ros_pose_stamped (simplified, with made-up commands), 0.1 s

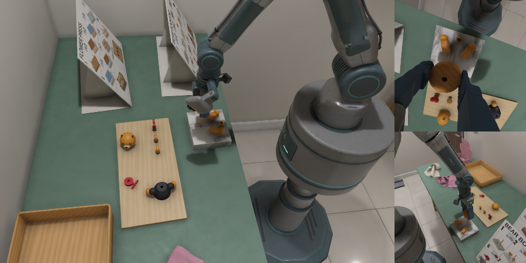R 468 -44 141, 0 -2 -100, -12 99 -2, 55. Base. Camera 585 723 970, -8 -63 -77, -100 6 5
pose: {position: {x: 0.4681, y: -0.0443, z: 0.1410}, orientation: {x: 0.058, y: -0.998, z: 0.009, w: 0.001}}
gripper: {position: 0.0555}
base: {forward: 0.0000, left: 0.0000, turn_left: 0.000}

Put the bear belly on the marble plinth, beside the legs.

pose: {position: {x: 0.4686, y: -0.0447, z: 0.1331}, orientation: {x: 0.057, y: -0.998, z: 0.009, w: 0.001}}
gripper: {position: 0.0460}
base: {forward: 0.0002, left: 0.0003, turn_left: 0.000}
